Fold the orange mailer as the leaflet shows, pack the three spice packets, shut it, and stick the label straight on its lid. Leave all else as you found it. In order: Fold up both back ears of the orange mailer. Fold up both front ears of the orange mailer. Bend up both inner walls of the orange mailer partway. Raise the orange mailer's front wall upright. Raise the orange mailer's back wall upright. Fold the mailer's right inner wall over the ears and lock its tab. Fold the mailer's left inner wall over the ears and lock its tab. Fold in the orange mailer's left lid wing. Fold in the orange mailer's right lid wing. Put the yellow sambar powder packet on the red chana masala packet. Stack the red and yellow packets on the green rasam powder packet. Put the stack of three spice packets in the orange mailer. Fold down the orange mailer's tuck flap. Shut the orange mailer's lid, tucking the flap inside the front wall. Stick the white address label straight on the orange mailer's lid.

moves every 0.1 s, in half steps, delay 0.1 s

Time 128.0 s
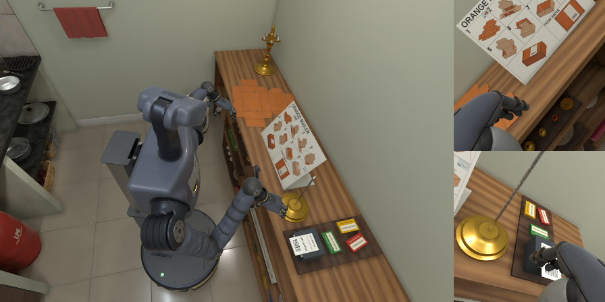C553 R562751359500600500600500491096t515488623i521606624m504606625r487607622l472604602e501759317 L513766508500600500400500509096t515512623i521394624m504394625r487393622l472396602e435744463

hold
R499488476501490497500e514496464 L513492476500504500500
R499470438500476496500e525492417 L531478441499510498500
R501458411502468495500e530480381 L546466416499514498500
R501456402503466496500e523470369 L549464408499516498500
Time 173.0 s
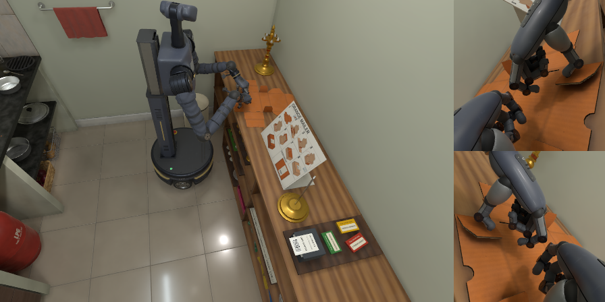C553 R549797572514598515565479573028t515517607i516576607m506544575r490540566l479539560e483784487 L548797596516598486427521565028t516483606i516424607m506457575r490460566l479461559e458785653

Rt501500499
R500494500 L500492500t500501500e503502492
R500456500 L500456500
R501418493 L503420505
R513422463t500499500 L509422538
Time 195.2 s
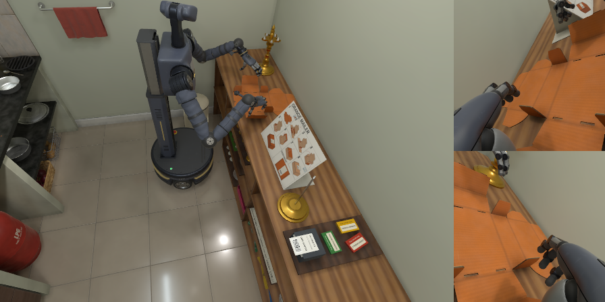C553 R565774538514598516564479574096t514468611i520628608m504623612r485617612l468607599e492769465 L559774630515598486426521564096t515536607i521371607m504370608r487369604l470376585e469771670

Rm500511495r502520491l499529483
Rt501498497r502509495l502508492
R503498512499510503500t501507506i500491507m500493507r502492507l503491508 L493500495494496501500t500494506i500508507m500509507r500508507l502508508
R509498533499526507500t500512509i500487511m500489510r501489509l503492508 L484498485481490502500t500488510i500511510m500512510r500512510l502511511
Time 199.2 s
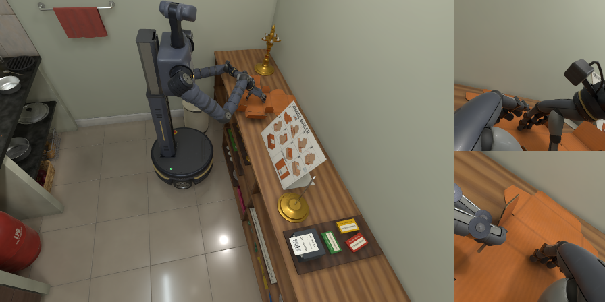C553 R570798588499600505600500506096t515493623i520602624m503611621r487611619l472606601e512767512 L553781607516526405406533493096t517514622i521395625m504395625r488394621l472397603e447790639

Rt500510502i500498501m501494503 L549496501484506503500
Rt500501500i501503500m501497502 L549500501488504503500t496492502e548494512
Rt500496499i501505499m501499501 L549504501492502502500t494491502e542492518
R503520496t500494499i500505499m500500501 L539508503496500500500t492491502e533494509
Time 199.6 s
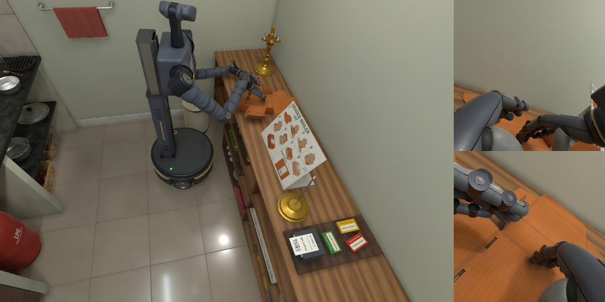C553 R570797588500600505600500506094t515496624i521603624m504608623r487611619l472606601e512767512 L563779607512517402405530494096t523511624i521395625m504395625r488394621l472397603e457789641

R503514496t500493499i500504499m500501501 Lt489493502
R503498496t500492498i500503499 Lt487495501
R503476496t500505501i500494502m500493502r500485503l500491505 L504510500t485496500
R503452512501500515500t500496498i500502499m500501499r500499500l500502498e525470519 Lt483497500
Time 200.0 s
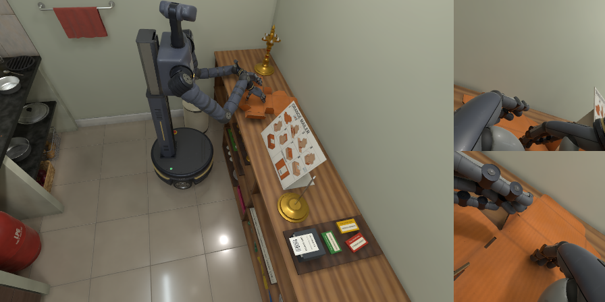C553 R570794587498600505600501506096t515493623i521604624m504605625r487604621l472601604e513767511 L565779607512516402405530493096t523507625i521395625m504395625r488394621l472397603e459789641

R497434535497500539500t500493498i500504499m500503499r500502500e548436553 Lt481498499
R481440538497498548500l499509494e553424550 Lt480499498
R461466521497498539500i500503499l498507496e536444516 Lt480499498
R451494499498500523500e518474487 Lt479500497
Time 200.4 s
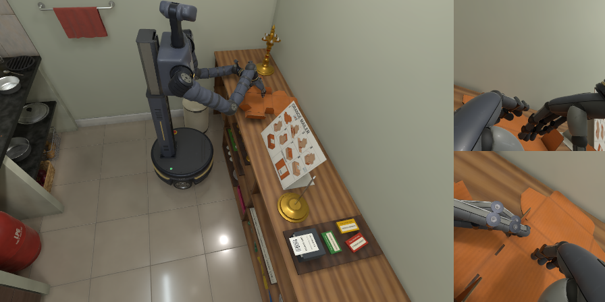C553 R565784593472596503596528506096t515484621i521610622m504610623r487611620l472606601e522754519 L565778607512516402405530493096t520507625i521395625m504395625r488394621l472397603e459788642

R453512494499500512500l499503498e508494474 Lt479501497
R467528496l500499500e504498476 Lt479501497
R489540501l501499501e500502482 Lt479501496
R504542503e497506490 Lt479501496
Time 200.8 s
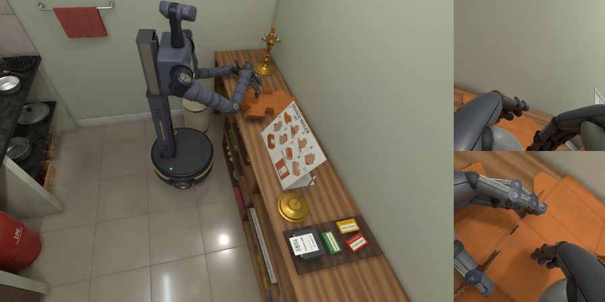C553 R557790592467594503594533506096t515484621i521610622m504610623r487611620l472608599e523753514 L565778607512516402405529493096t518510624i521395625m504395625r488394621l472397603e459788642

R505536502 Lt478501496
R503526501
R498524501 Lt481501497
R497526499 Lt480500497
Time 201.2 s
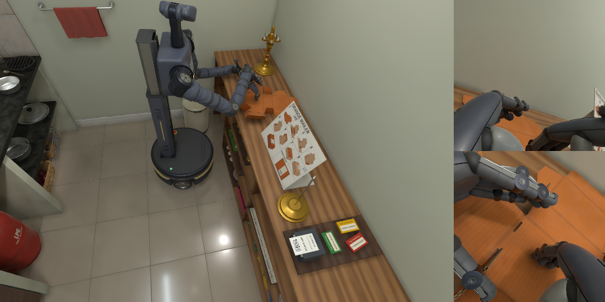C553 R557793592469595503595531506096t515484621i521610622m504609622r487611620l472608600e523754514 L564778607512517402405529493096t517512623i521395625m504395625r488394621l472397603e459788642

Rm500502501 Lt482499497
hold
Rm500503502
Lt481497498
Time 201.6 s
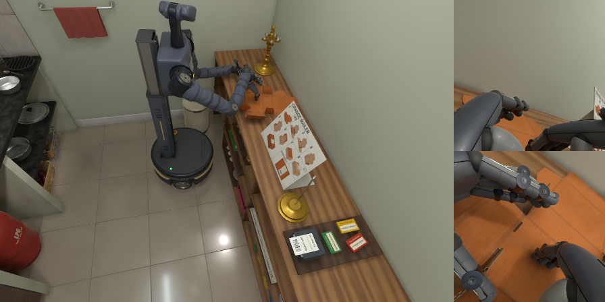C553 R557793592471596503595529506096t515483621i521610622m504609622r487611620l472608600e522755514 L564778607512517402405529493096t517514623i521395625m504395625r488394621l472397603e459788642

Rm501504502 Lt483497498
Rt498490496m500500499 Lt484497499
Rt498487494
Rt498487494 Lt484497499
Rt498490494m500500501 Lt484496499
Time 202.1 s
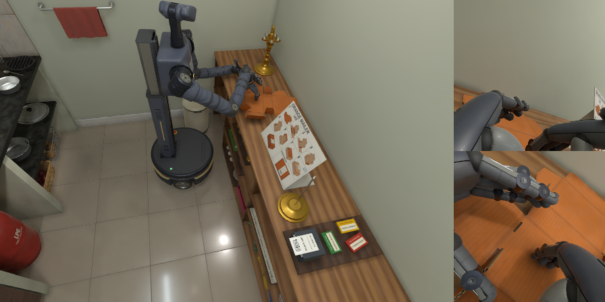C553 R557793592471596503595529506096t514474617i521610622m504608621r487611620l472608600e522755514 L564778607512517402405529493096t520514623i521395625m504395625r488394621l472397603e459788642

Rt499495497 Lt483496499
Rt500495497 Lt483496499
Rt500498499 Lt485497499
hold
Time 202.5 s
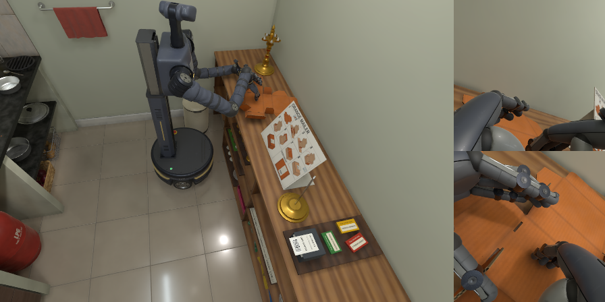C553 R557793592471596503595529506096t513472616i521610622m504608620r487611620l472608600e522755514 L564778607512517402405529493096t519512623i521395625m504395625r488394621l472397603e459788642

Lt486497499
Lt487498499
Rt500497498 Lt487498499
Lt490499499
Lt492499499
R499518498501500511500 Lt493499499
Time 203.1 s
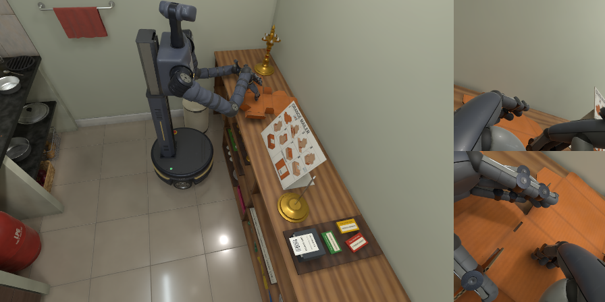C553 R557793592471596503595529506096t513470614i521610622m504608620r487611620l472608600e522755514 L564779607512517402405530493096t522512623i521395625m504395625r488394621l472397603e459789642

R502516499500500518500 Lt494499500
R504514498499500521500 L507508501500500496500t489497500
R502514499501500520500 L512506503t490497500
R499516498502500517500m500501501 L519504502499500494500t490496500
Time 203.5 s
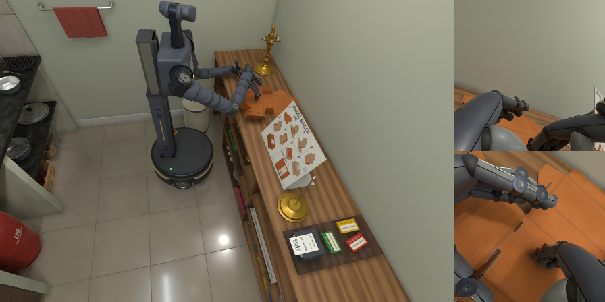C553 R558792592465594502593535506096t513470614i521610622m504608621r487610620l472608600e523753515 L565779607512516402405531493096t522513623i521395625m504395625r488394621l472397603e459788641

L523504502501500493500
L528504502501500493500t491496500
L529506501500500491500
L529508501500500491500t493496500
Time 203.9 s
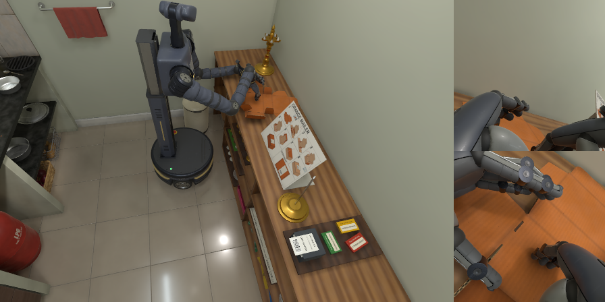C553 R558792592463593503593537506096t513470614i521610622m504609620r487611619l472608600e523753516 L570778608514516402407535493096t520510623i521395625m504395625r488394621l472397603e464788640

Rm500499502 L529510501500502491500t493497500
L527510500500502491500t492498500
Rm500498502 L525514501498502492500e527492500
L522514500e523490507
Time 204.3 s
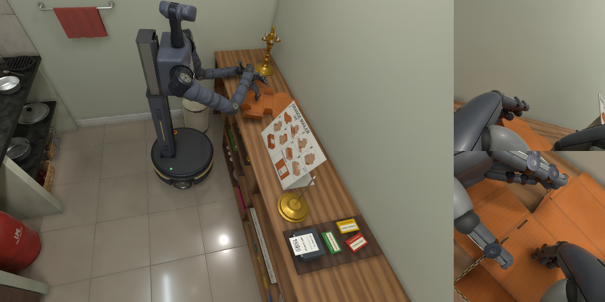C553 R558792592463593503593536506096t513470614i521610622m503610620r487611620l472608600e523753515 L574778608515515402408539492096t521508623i521395625m504395625r488394621l472397603e469787640

L520516499e520492508
R497520499r501501500 L514514498e515494504
Rm500499502r501500500 L509514496501504497500e512496501
hold
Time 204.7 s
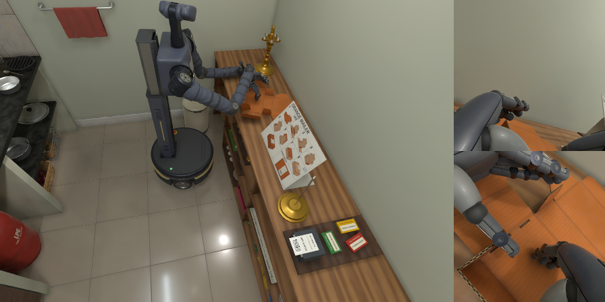C553 R558792592463593503593537506096t513470614i521610622m503609621r487610620l472608600e523753515 L577779608515515402408539492096t521506624i521395625m504395625r488394621l472397603e471785642

hold
L504512498t491503498
R495522498500500504500
R493526499500500496500
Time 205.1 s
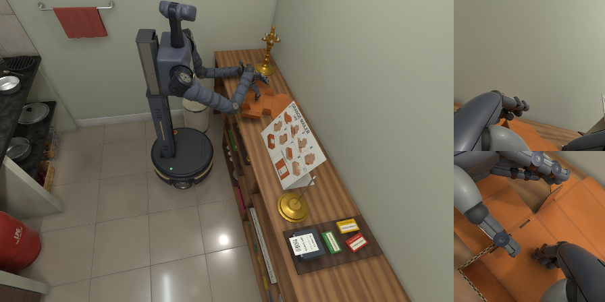C553 R558792592465594503593535506096t513470614i521610622m503609621r487610620l472608600e523753515 L577779608515515402408539492096t521506624i521395625m504395625r488394621l472397603e471785642

R490528498501500488500r500501500
R488530499502500486500 Lt492504498
R490530498501500488500
R493528499501502493500 Lt492504498
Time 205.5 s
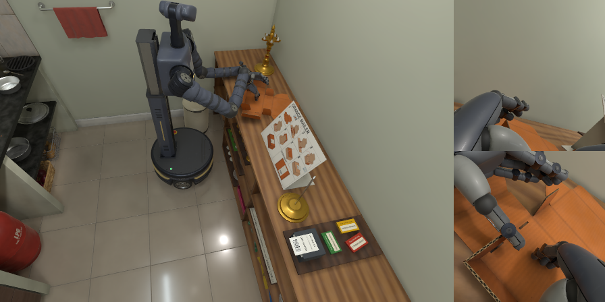C553 R557795592481598504598519506096t513470614i521610622m503609621r487611620l472608600e521756512 L577779608515515402408539492096t521507623i521395625m504395625r488394621l472397603e471785642

R495526498501502497500
Lt491504498
Rm501499502
Lt491505498
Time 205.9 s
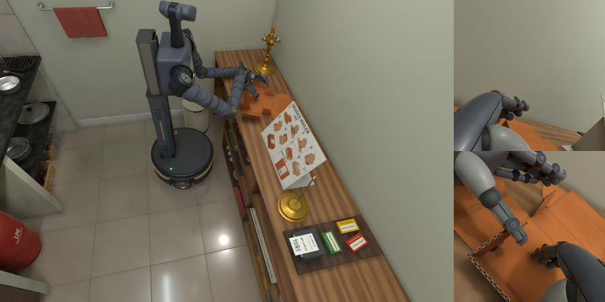C553 R556795592485599504599515506096t513470614i521610622m503610620r487611620l472608600e520758511 L577779608515515402408539492096t521507623i521395625m504395625r488394621l472397603e471785642

hold
Rt500503502
Rt502513507 Lt491505498
Rt503520509
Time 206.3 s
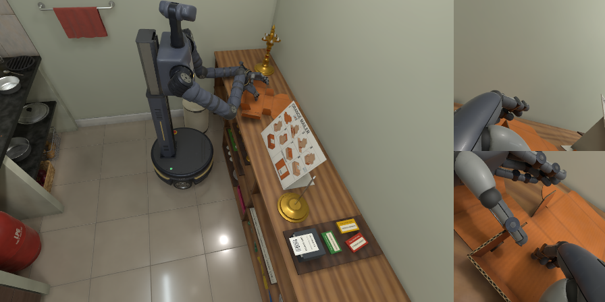C553 R556795592485599504599515505096t514476618i521610622m503610620r487611620l472608600e520758511 L577779608515515402408539492096t522508623i521395625m504395625r488394621l472397603e471785642

Rt503521508 Lt491505497
Rt504531507
Rt505535505 Lt491507497
Rt505537503 Lt492508497
